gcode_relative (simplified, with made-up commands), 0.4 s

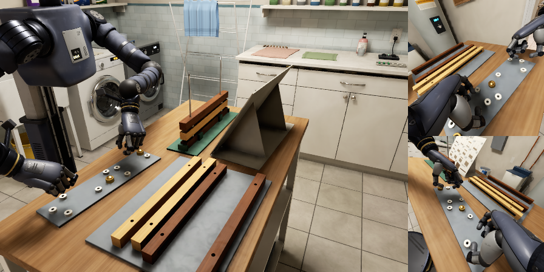R 275 -459 59, -8 38 -92, 97 23 1, 18, tips 17 23 106, 17 70 108, 6 43 74, -10 40 67, -21 39 60. L 372 -262 63, -28 -27 -92, -69 73 -1, 19, tips 17 -23 106, 17 -71 107, 6 -44 74, -10 -41 66, -21 -39 59. Base. Camera 785 -1032 550, -15 88 -46, 99 17 -1

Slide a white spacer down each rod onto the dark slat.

T1 G91 G1 X-3.6 Y-8.7 Z-2.1 A0.1 B0.1 C0.0 S18.4
T2 G91 G1 X-1.6 Y-10.2 Z-4.7 A0.2 B0.2 C-0.2 S19.3
